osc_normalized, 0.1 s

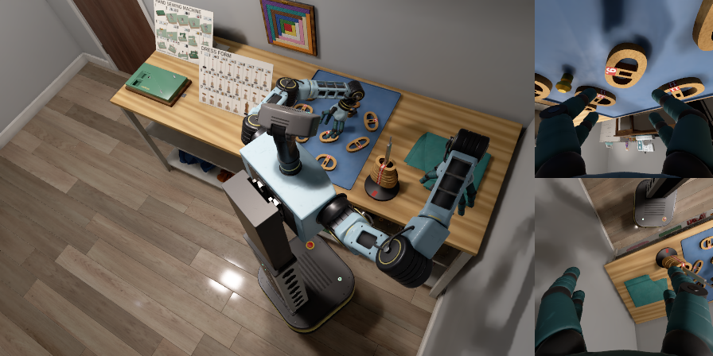R 333 -342 491, 0 0 -100, 0 100 0, 112, tips 19 -66 131, 19 66 131, -19 66 131, -19 -66 131. L 436 292 77, -56 17 -81, -29 -96 1, 72, tips 18 44 131, 19 -44 132, -19 -44 131, -19 45 131. Base. Camera -243 -554 1504, 19 49 -85, 79 -59 -16

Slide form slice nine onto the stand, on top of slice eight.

[0.000, 0.000, 0.000, 0.000, 0.000, 0.000, -1.00, 0.000, 0.000, 0.000, 0.000, 0.000, 0.000, 0.000, 0.000, 0.000, 0.000, 0.000, 0.000, 0.000, 0.000, 0.000, -0.001, 0.004, -0.063, -0.29, 0.000, 0.000, 0.000, 0.000, 0.000, 0.000, 0.000, 0.000, 0.000, 0.000, 0.000, 0.000, 0.000, 0.000, 0.000]
